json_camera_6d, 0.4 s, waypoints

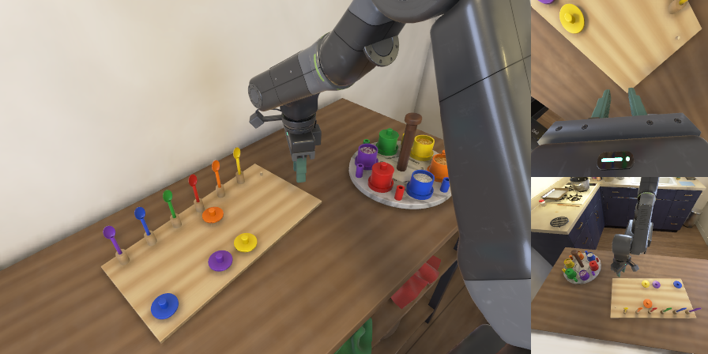R 78 -13 786, 7 76 64, -9 -63 77, 32. Base. Camera 631, -7 -77 -64
{"arm": {"position": [0.078, -0.013, 0.786], "rotation": [-0.993, 0.118, -0.025, -0.095, -0.634, 0.767], "gripper": 0.032}, "base": [0.000, 0.000, 0.000]}

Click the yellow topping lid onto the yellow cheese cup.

{"arm": {"position": [-0.033, 0.079, 0.743], "rotation": [-0.993, 0.115, -0.028, -0.095, -0.632, 0.769], "gripper": 0.032}, "base": [0.000, 0.000, 0.000]}
